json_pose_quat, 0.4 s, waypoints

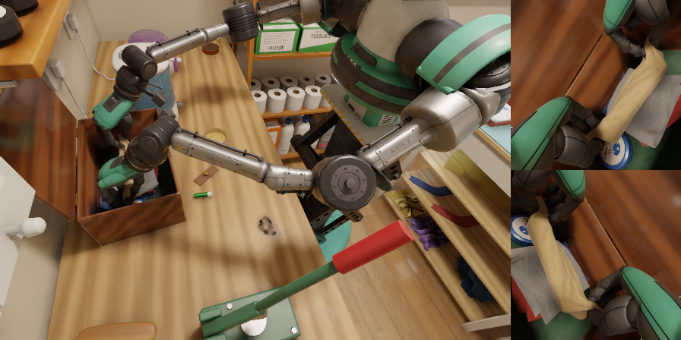R 678 -116 87, 5 -12 -99, 89 46 -1, 0, tips 15 41 124, 23 55 125, 6 55 125, -10 43 57, -22 41 51. L 665 66 87, 5 11 -99, -93 38 0, 0, tips 16 -43 122, 21 -57 125, 4 -56 124, -13 -53 122, -27 -55 109. Base. Camera 546 459 614, -28 -57 -78, -94 33 10
{"right": {"position": [0.678, -0.116, 0.087], "rotation": [0.053, 0.520, 0.852, -0.037], "gripper": 0.000, "thumb": [0.015, 0.041, 0.124], "index": [0.023, 0.055, 0.125], "middle": [0.006, 0.055, 0.125], "ring": [-0.010, 0.043, 0.057], "little": [-0.022, 0.041, 0.051]}, "left": {"position": [0.665, 0.066, 0.087], "rotation": [0.051, -0.557, 0.828, 0.032], "gripper": 0.000, "thumb": [0.016, -0.043, 0.122], "index": [0.021, -0.057, 0.125], "middle": [0.004, -0.056, 0.124], "ring": [-0.013, -0.053, 0.122], "little": [-0.027, -0.055, 0.109]}, "base": [0.000, 0.000, 0.000]}

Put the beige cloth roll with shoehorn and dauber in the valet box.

{"right": {"position": [0.687, -0.116, 0.072], "rotation": [0.060, 0.521, 0.851, -0.033], "thumb": [0.016, 0.047, 0.121], "index": [0.022, 0.052, 0.124], "middle": [0.006, 0.053, 0.123], "ring": [-0.011, 0.043, 0.056], "little": [-0.021, 0.041, 0.052]}, "left": {"position": [0.675, 0.065, 0.073], "rotation": [0.055, -0.557, 0.828, 0.027], "thumb": [0.017, -0.051, 0.118], "index": [0.021, -0.049, 0.122], "middle": [0.004, -0.054, 0.123]}}
